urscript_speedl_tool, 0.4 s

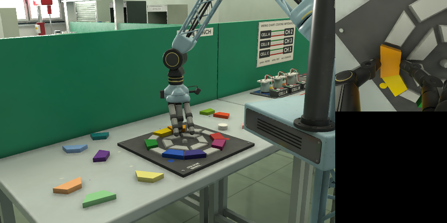R 27 466 1360, 1 100 0, 19 0 -98, 37, tips 0 -33 177, 30 125 157, 0 27 178, -30 125 157. Base. Camera 496, -1 29 96, 100 3 0

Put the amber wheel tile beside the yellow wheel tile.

speedl(in_tool([0.000, 0.000, 0.009, 0.00, 0.00, 0.00]), a=5)
rq_move(217)
set_thumb([0.000, 0.000, 0.000])
set_index([0.000, 0.000, 0.000])
set_middle([0.000, 0.010, 0.004])
set_ring([0.000, 0.000, 0.000])
set_base([0.000, 0.000, 0.000])
